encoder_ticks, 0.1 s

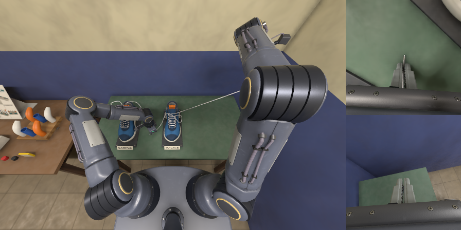R joints -44 33 -64 71 -30 84 -93, 479 -395 476, -9 -64 -77, -99 14 0, 3. L joints 26 66 34 102 -81 52 5, 454 160 14, 0 0 -100, 84 54 0, 4. Torso joints 578. Base. Head 0 54. Camera 47 0 802, 59 0 -81, 0 -100 0
1545,2424,1321,2852,1707,3008,986,3,2343,2798,2440,3210,1122,2635,2107,4,578,0,0,2048,2048,2662

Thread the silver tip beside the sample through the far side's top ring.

1545,2423,1321,2853,1707,3008,986,0,2365,2697,2493,3254,1203,2677,2055,0,578,0,0,2048,2048,2662
